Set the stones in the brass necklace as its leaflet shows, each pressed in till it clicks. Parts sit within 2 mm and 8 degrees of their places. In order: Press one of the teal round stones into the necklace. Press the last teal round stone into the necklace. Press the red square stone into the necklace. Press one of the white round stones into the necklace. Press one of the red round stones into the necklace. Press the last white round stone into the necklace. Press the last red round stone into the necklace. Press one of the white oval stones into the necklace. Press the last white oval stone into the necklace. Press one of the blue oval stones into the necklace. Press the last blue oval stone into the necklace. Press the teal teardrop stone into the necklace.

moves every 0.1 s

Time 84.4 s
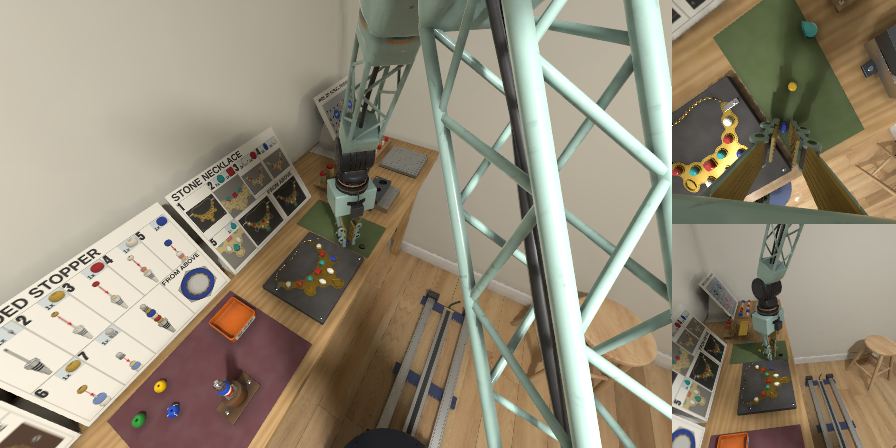C549 R510673386499600500595501532020e524486328

hold
R500500501500500500480
hold
R500500500
hold
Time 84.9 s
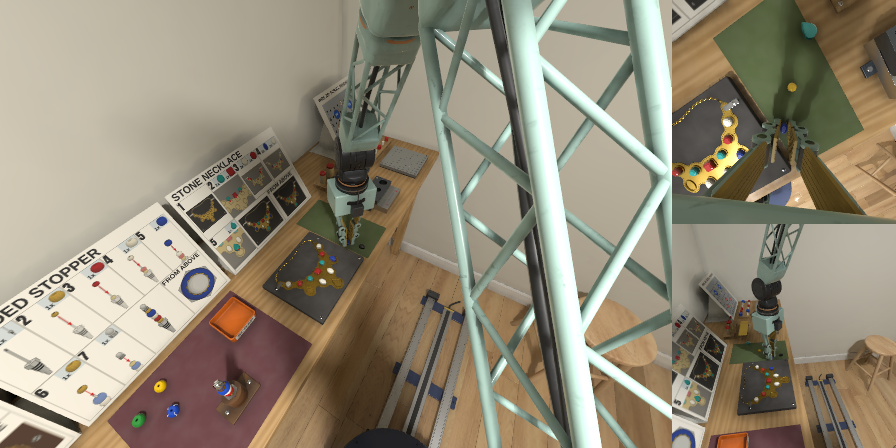C549 R510673386499600500595501532014e524486328

hold
hold
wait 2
R500487500
R499476498500499500500
R494472489500496500500
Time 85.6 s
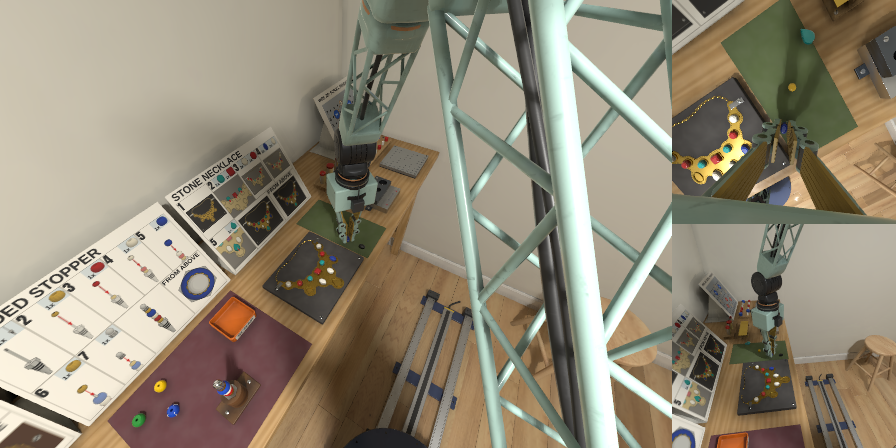C548 R509666385498600501594501533013e524482325

R487480480500491500500
R479487467500486499500
R475492459499483499500
R473498454499481500500
R473499454498481501500
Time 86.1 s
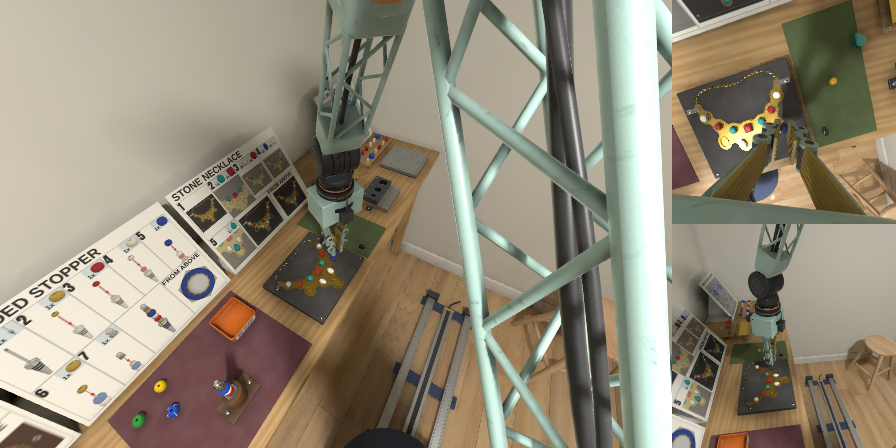C549 R498661366500600502581499558013e517473313

R473500454498481501500
R472500454498481500500
R472501454498480500500
R473503456498481501500
R479507465498485501500
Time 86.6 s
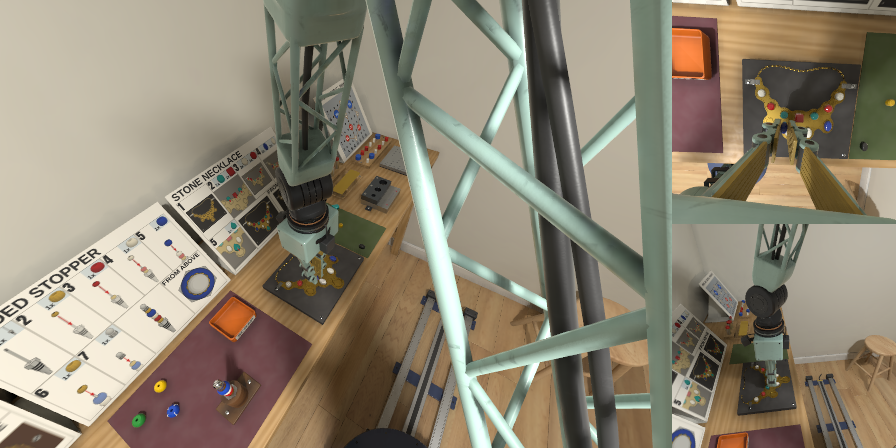C548 R483662343500600502557499582013e506469302

R486510475498490501500
R493508487497494501500
R498503496498498501500
hold
hold
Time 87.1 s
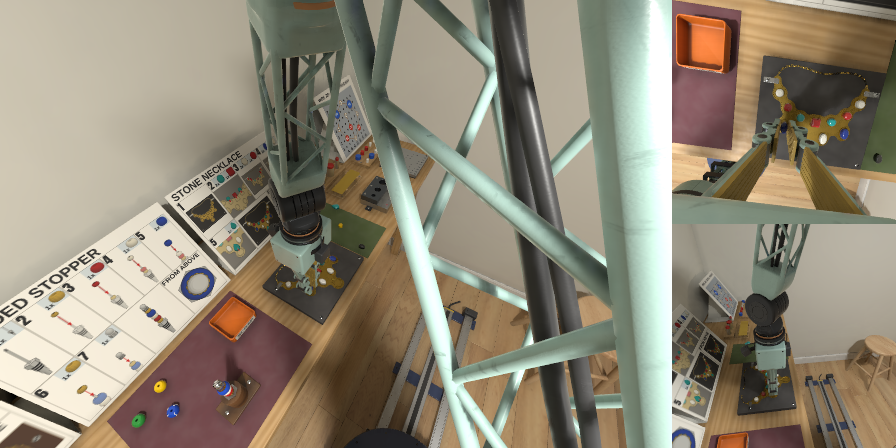C549 R481664338499600500551501586013e502469301

R500505500
R500510500
R500511500
R500508500
R500505500
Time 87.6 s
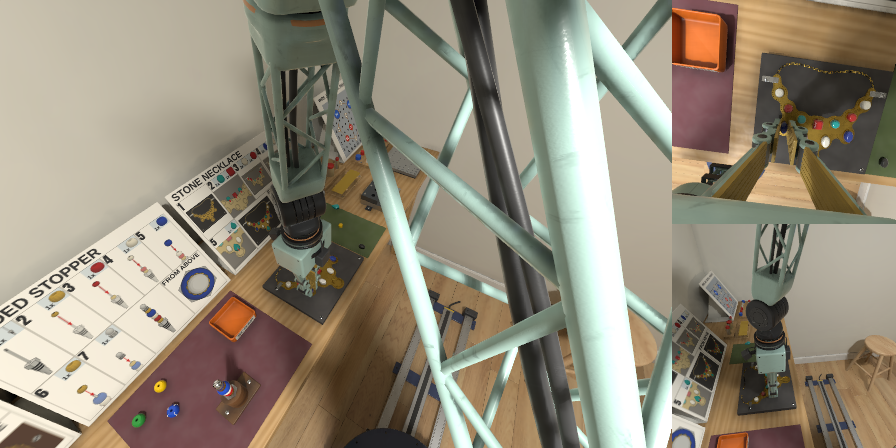C548 R481668339499600500551501586013e501472304

R500505500
R500507500
R500508500
hold
hold
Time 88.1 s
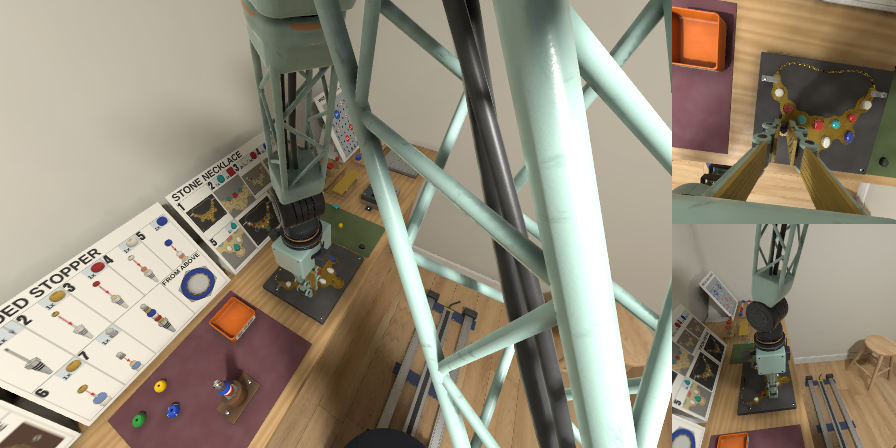C548 R481669339499600500551501586013e500473304

R500504500
R500501500500500500510
R500500500500500500506
hold
hold
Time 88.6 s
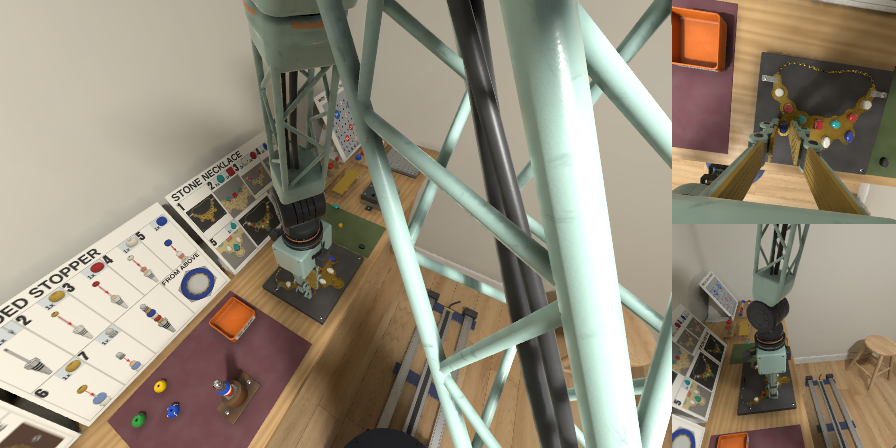C548 R481668338499600500551501586020e501472304

R500499500
R500492500
R500485502500500500512
R502484512500499500500
R506488525500497500500
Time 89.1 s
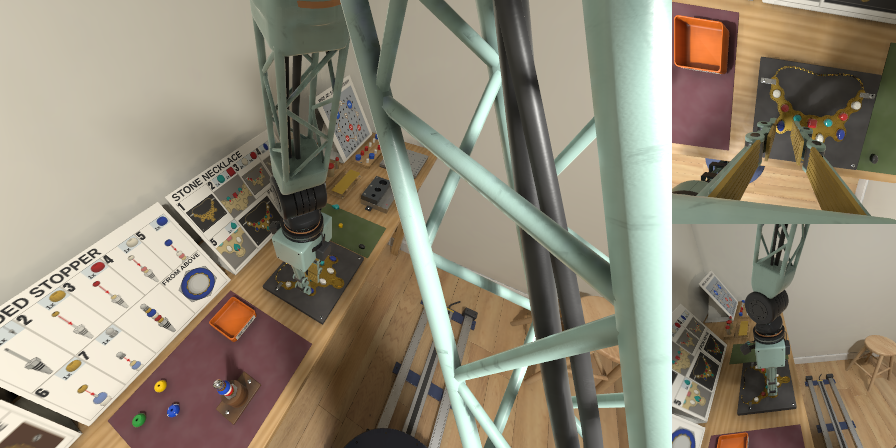C548 R481664340498600500551500586030e503470302

R509493540499496500500
R511496549499495500500
R511499554500495499500
R512501555501494499500
R511500554502494500500
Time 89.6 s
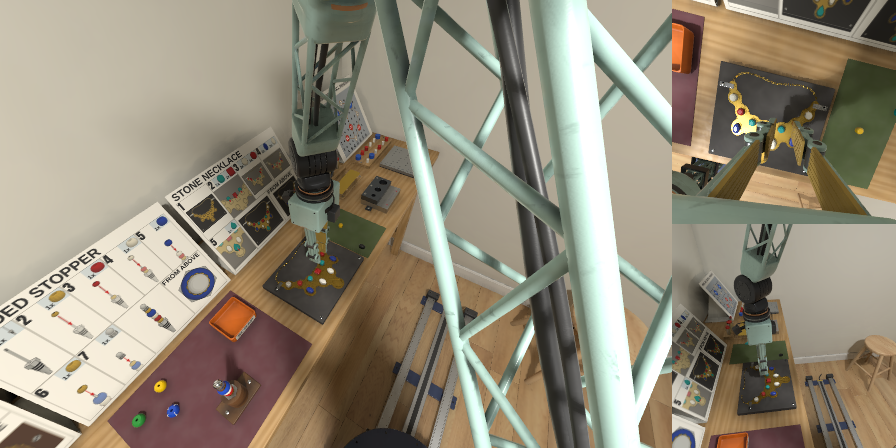C548 R487661367499600498542503591032e510475312

R512501555502495500500
R512500554502495500500
R512501554502494499500
R512501555502494499500
R511501555502495500500
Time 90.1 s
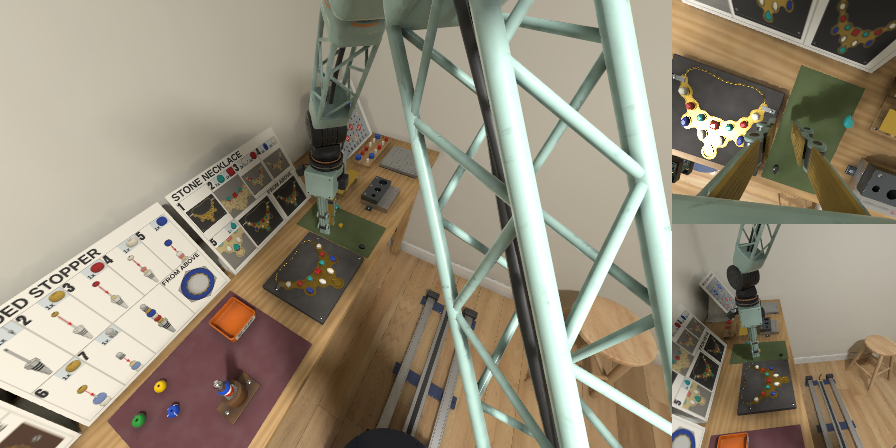C549 R493661396499600497532503595032e516485325

R512501554503495500500
R512501554503495500500
R511502554503495500500
R511504553502495500500
R509507543502495500500
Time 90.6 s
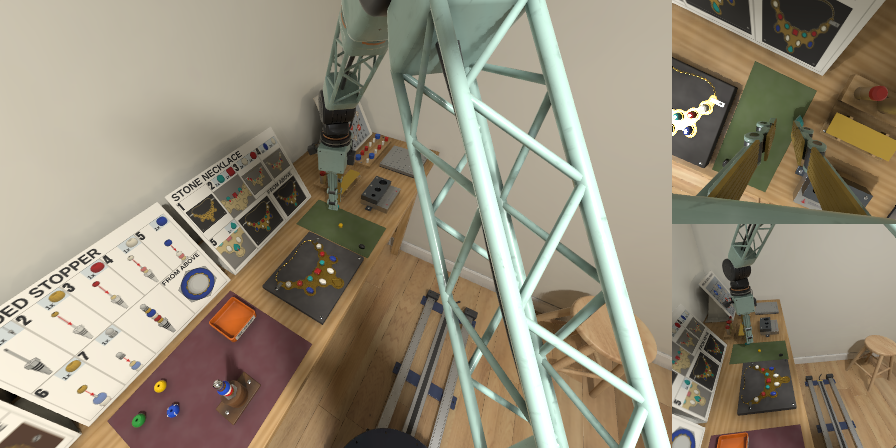C548 R499662423499600497523504597032e520498338

R506511530
R502509515503499500500
hold
hold
hold
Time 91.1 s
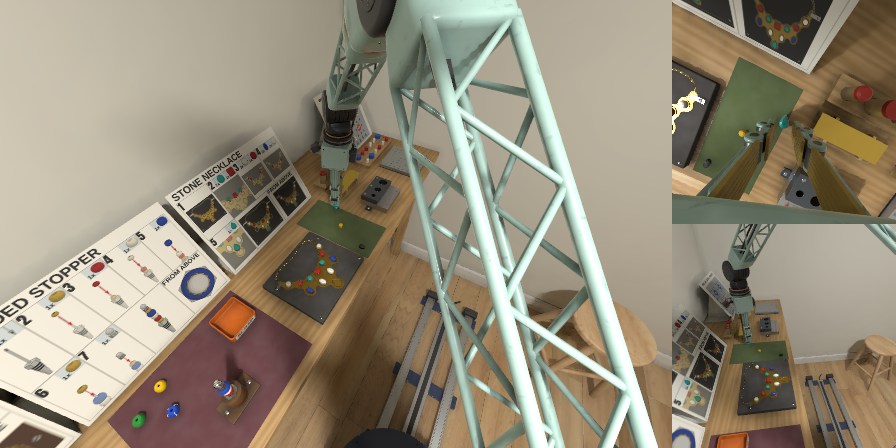C548 R500665429498600499521502598032e521504343

hold
hold
R500511500
R500521500
R500522500
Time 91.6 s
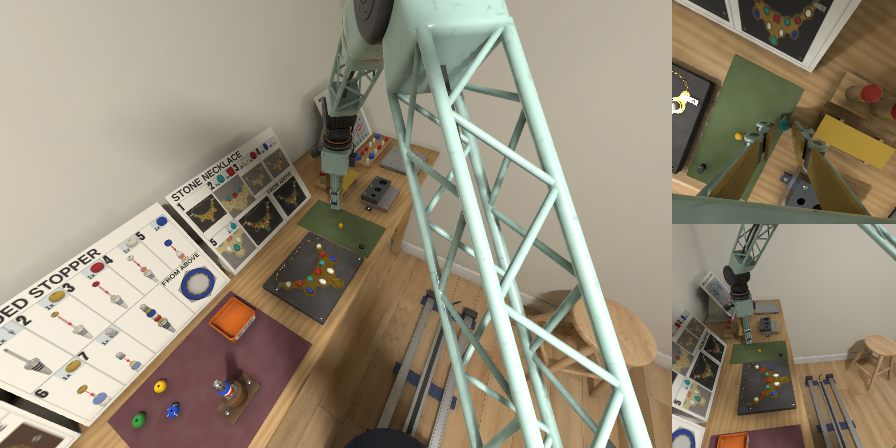C549 R500671429499600499521502598032e521506344

R500512500
R500504500
hold
hold
R500499500500500500468
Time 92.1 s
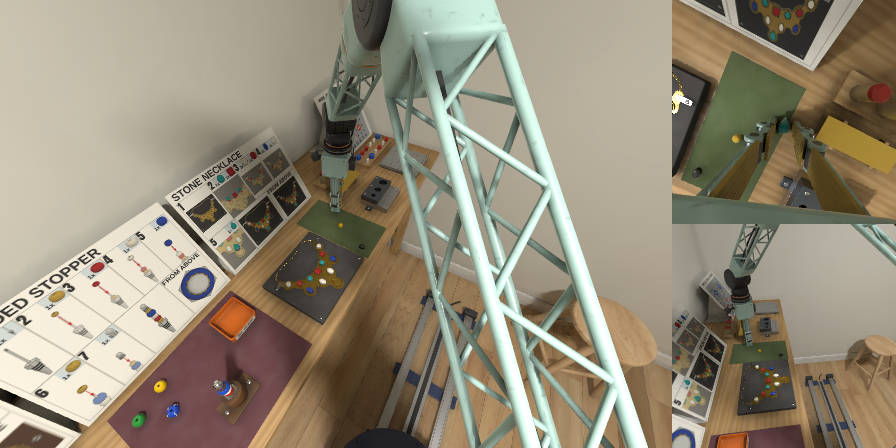C548 R500672429499600499521501598032e521508345

hold
hold
hold
hold
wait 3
R500488500
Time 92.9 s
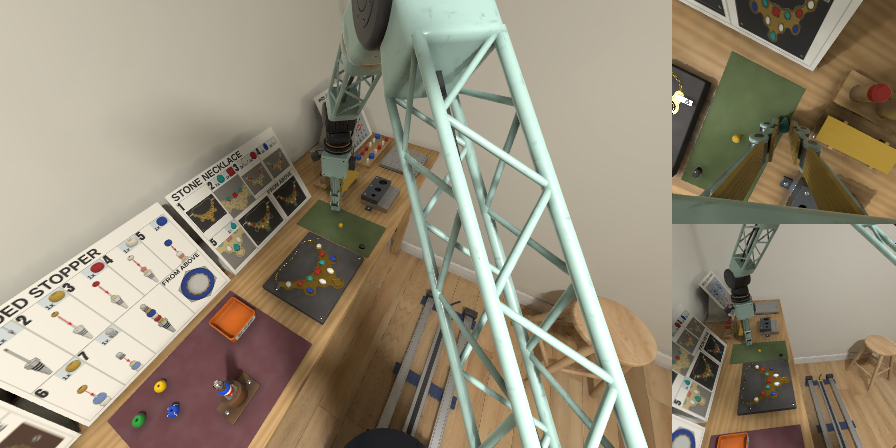C549 R500672429499600499521501598020e521508345

R500476498
R500471487500502500500
R500479474500503499500
R501488458500504499500
R501492447499505500500
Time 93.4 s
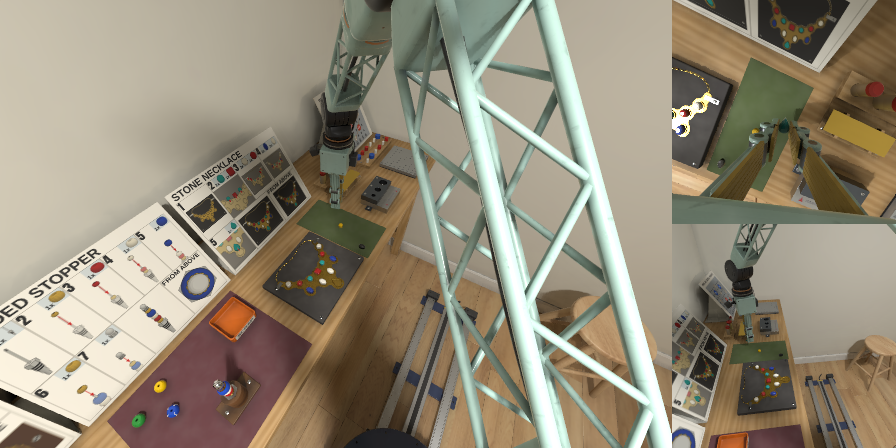C549 R501662419499600501525500597020e521495336

R501496442498506500500
R501498442497507500500
R501500443497507500500
R501500443497506500500
R500500442497506500500
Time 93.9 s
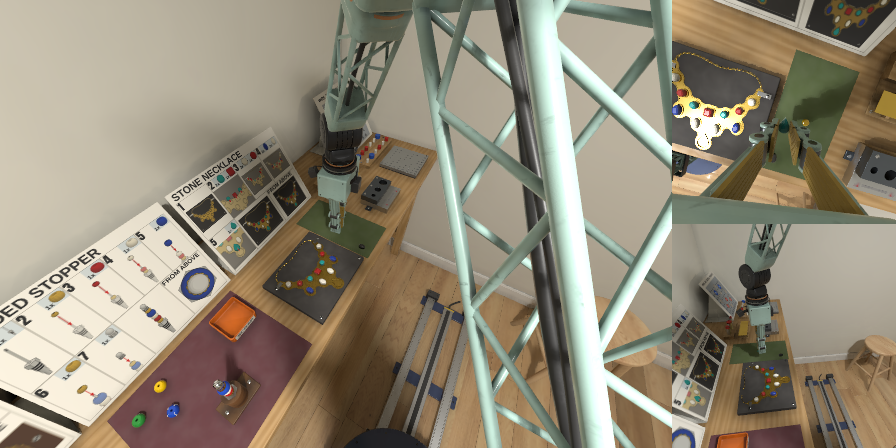C549 R501661389498600502536499593020e521480322

R500500442497506499500
R501500442498506499500
R501501442498507500500
R501501442497507500500
R501502445497506500500
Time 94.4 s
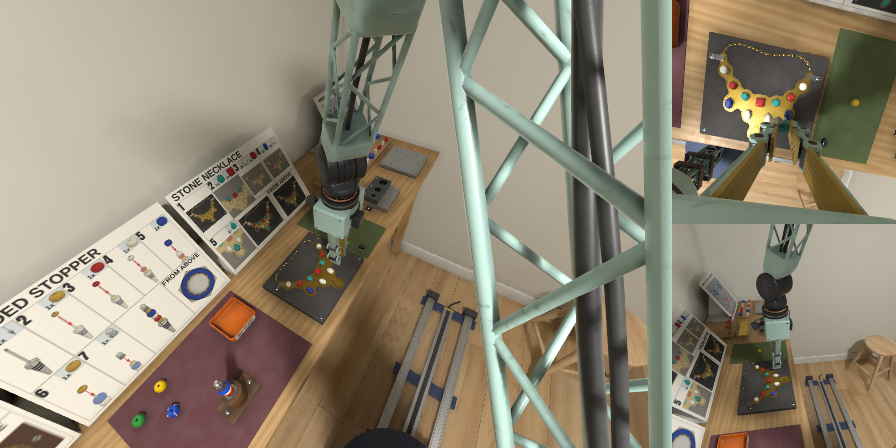C549 R501661359499600502547499588020e518470309

R500506455497504500500
R500510469498503500500
R500508485
R500503495
hold
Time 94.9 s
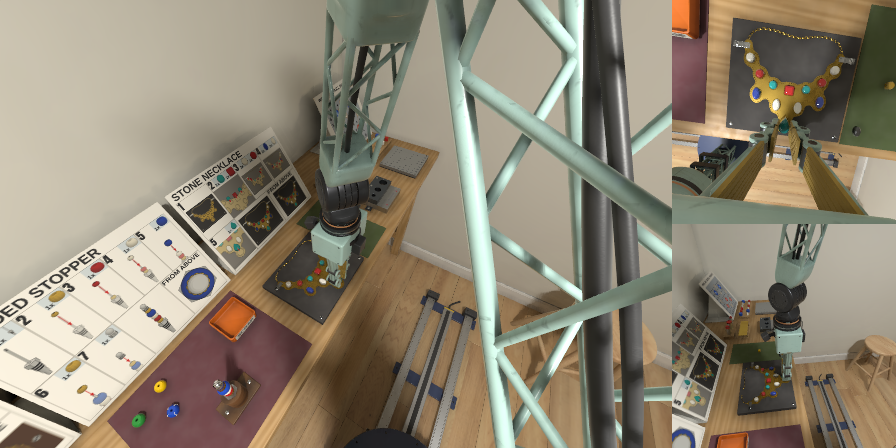C549 R501664345499600501551500586020e516469306

R500501501499500500500
hold
hold
R500504500
R500509500
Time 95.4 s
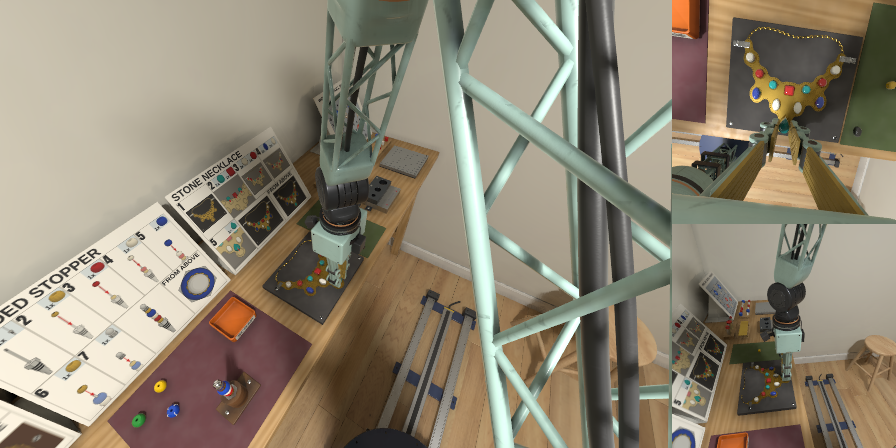C548 R501665345499600499551501586020e516469307

R500510501
R500508500
R500506500
R500506500
R500507500
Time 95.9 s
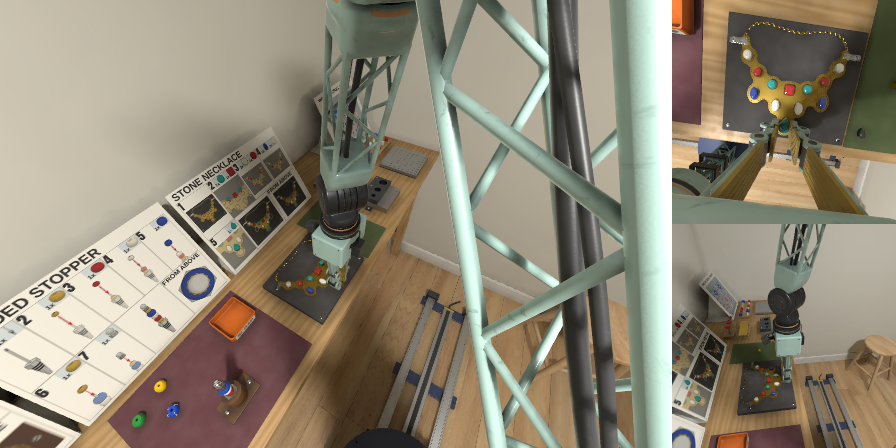C548 R501668345499600500551501586020e515472310

R500508500
hold
hold
hold
R500504500
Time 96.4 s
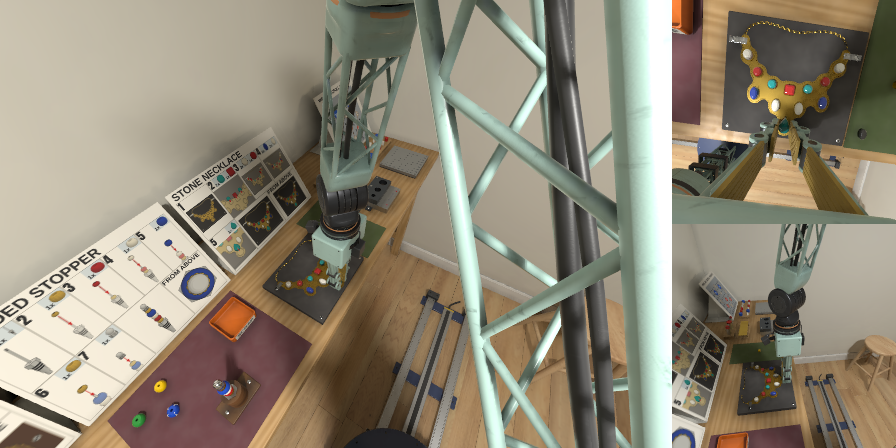C548 R501668345499600500551501586020e515472310

R500501500500500500510
R500500500500500500506
hold
hold
R500498500
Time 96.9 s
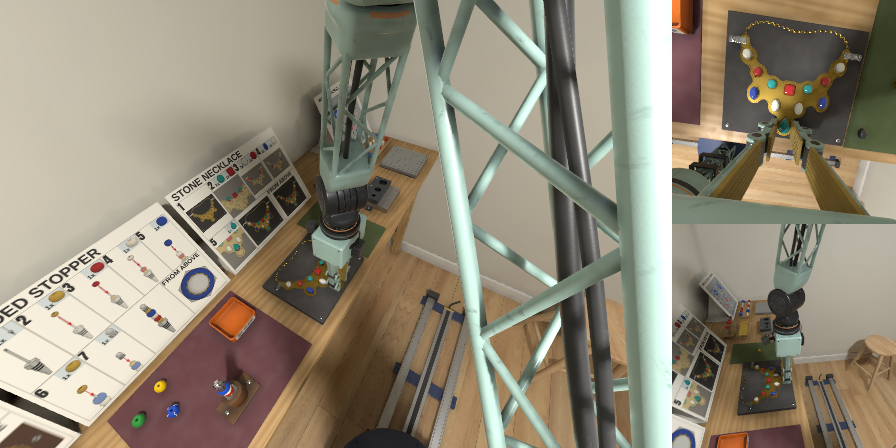C549 R501668345499600499551501586027e515472310

R500489500
R499479502500500500540
R497471511500500500540
R494469523500500500540
R492468532499500500540
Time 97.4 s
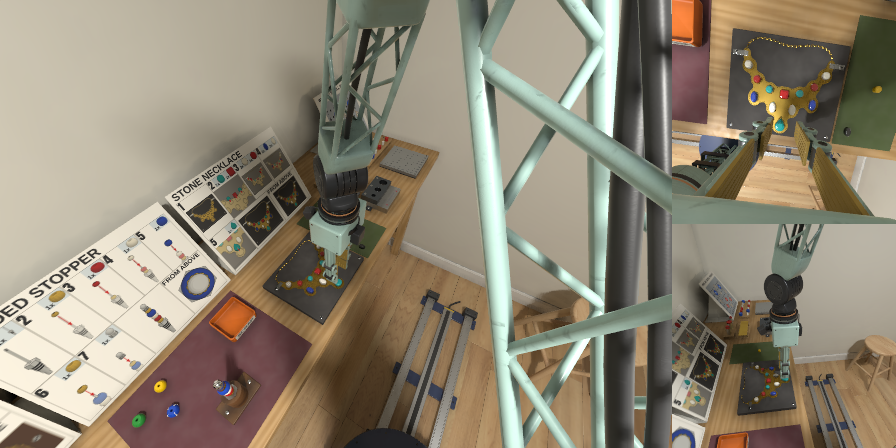C548 R500657349499600500551501586051e518466303

R491467537500500500540
R491470537500500500540
R492474534500500500540
R493480527500500500536
R495485519
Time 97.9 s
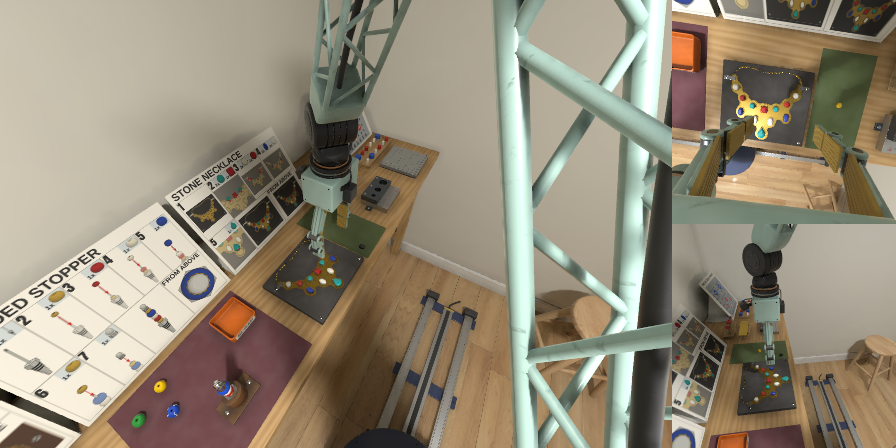C549 R496643366499600499551502586123e520464300

R498492510
hold
hold
hold
hold
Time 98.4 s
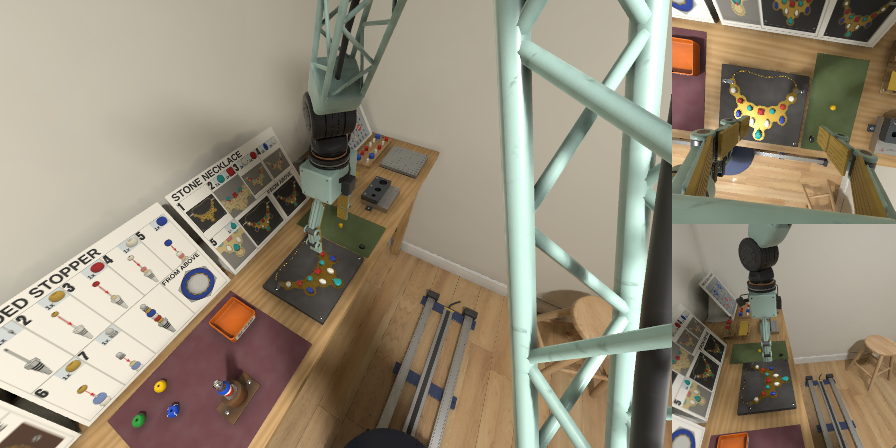C549 R496641369499600499551501586130e520463300

hold
hold
hold
hold
hold
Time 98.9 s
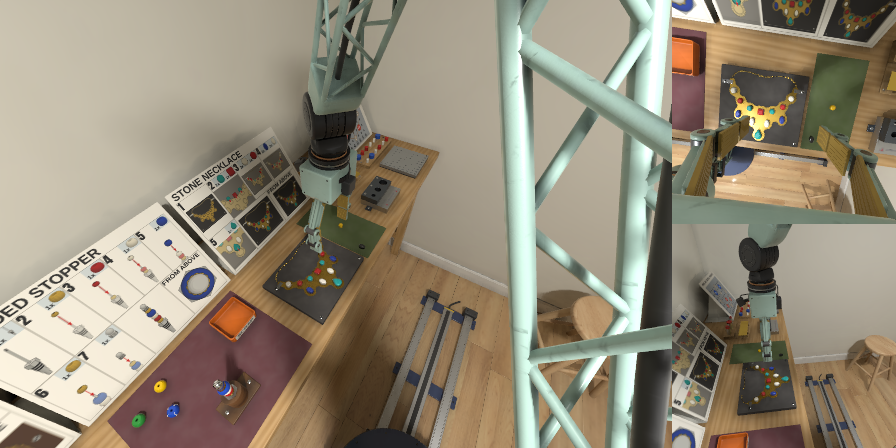C549 R496641369499600499551501586130e520463300

hold
hold
hold
hold
hold
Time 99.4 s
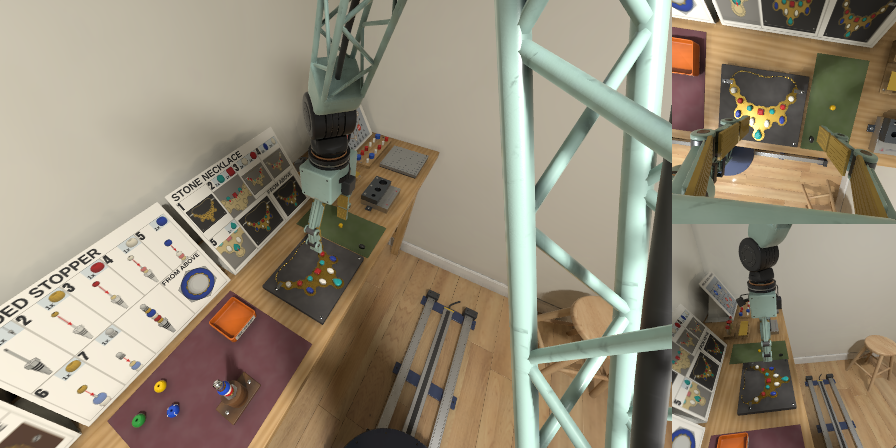C549 R496641369499600499551501586130e520463300

done
